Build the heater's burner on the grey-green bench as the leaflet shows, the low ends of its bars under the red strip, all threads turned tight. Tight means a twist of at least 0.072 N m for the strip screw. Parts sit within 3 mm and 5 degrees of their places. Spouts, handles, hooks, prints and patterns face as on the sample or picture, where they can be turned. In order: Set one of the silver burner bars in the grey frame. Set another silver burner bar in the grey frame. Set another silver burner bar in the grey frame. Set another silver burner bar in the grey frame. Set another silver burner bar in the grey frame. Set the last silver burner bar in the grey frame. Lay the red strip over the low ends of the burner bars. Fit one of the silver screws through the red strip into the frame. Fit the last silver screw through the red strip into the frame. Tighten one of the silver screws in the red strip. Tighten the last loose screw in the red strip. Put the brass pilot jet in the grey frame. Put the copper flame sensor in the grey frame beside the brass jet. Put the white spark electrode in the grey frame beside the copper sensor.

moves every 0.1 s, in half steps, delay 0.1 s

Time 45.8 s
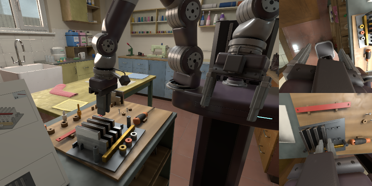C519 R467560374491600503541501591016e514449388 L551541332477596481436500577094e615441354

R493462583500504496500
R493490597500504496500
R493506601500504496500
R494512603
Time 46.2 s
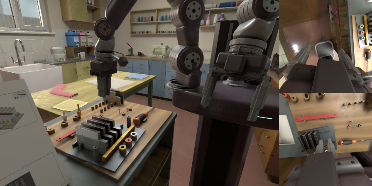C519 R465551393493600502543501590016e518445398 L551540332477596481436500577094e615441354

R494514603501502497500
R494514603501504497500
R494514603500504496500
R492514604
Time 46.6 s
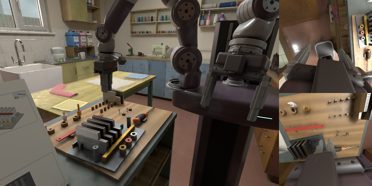C519 R463554412495600501545502589016e514447404 L551540332477596481436500577094e615441354

R491516602501504497500
R491514602501504497500
R492514604501504497500
R492516604503502496500
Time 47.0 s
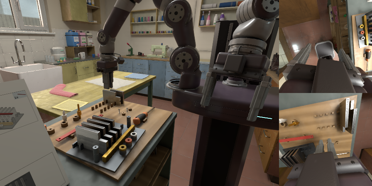C519 R460558436498600499547502588016e507452418 L551540332477595481436500577094e615441355

R493518597503502496500
R494522585501502497500
R496528557
R500532527502502499500
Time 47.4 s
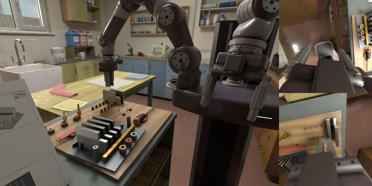C519 R459562455500600499548501588016e502459428 L551540332477595481436500577094e615441355

R501522506
hold
hold
hold
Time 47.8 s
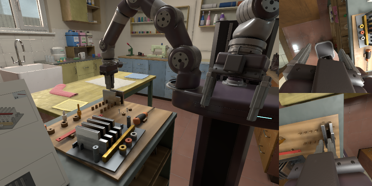C519 R458566457500600500549500587016e500460429 L551540332477595481436500577094e616441355

hold
R500518500
R498536501499500503500
R498542501
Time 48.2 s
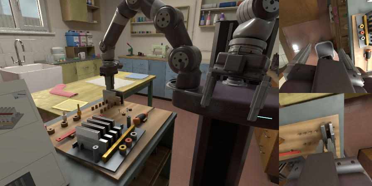C519 R458570458500600499549501587016e499463430 L551540332477595481436500577094e615441355

R500536500
R501522497
hold
hold
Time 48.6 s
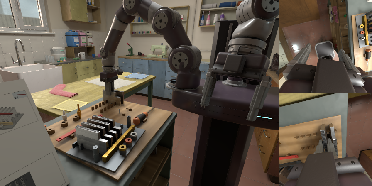C519 R458575458499600499549501587016e497466432 L551540332477595481436500577094e615441355

R502498499500500500484
R502498499
hold
hold
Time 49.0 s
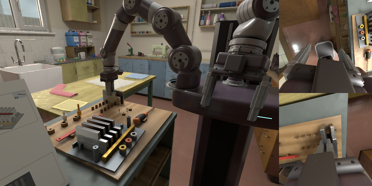C519 R458575458499600499549501587011e497466432 L551540332477595481436500577094e615441355

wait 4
R501498497
hold
hold
hold
R502478499
R503456496
R503428488
